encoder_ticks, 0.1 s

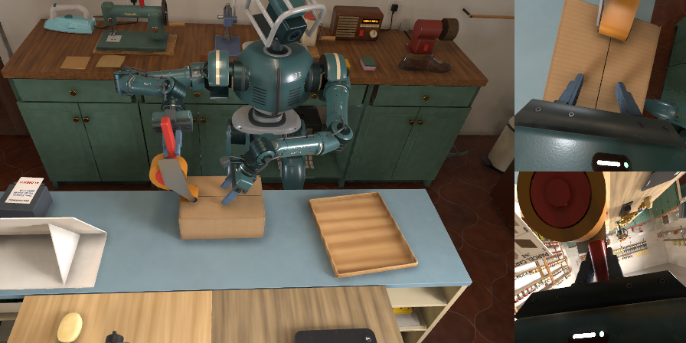R joints 64 84 -41 129 54 -60 56, 497 -342 304, 93 2 -37, 2 99 10, 22. L joints 81 -6 -73 64 85 -74 158, 491 -190 120, 2 -51 -86, -100 -3 0, 59. Torso joints 368. Base. Camera 1355 -199 1056, -71 9 -69, 6 100 6
2782,3007,1576,3520,2662,1361,2691,22,2969,1982,1222,2777,3012,1210,3845,59,368,0,0,2048

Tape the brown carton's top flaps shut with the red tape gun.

2783,3002,1576,3519,2661,1354,2685,0,2969,1979,1218,2772,3010,1208,3844,59,368,0,0,2048
